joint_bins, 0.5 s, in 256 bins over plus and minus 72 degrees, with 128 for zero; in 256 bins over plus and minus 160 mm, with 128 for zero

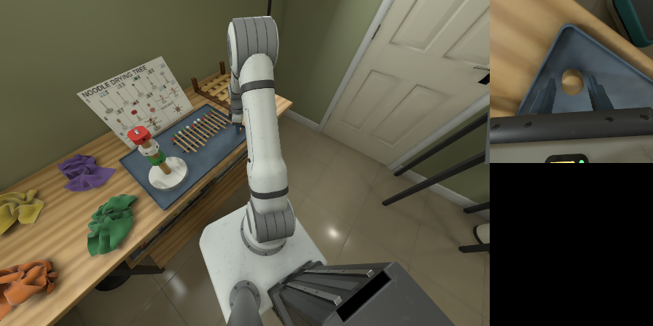R joints 17 38 104 0 39 -75, 571 -159 32, 0 0 -100, -85 53 0, 45. Torso joints 505. Base. Camera -14 117 673, 48 -26 -84, -47 -88 0

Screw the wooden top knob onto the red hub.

128 129 128 128 127 128 11 128 128 128 128
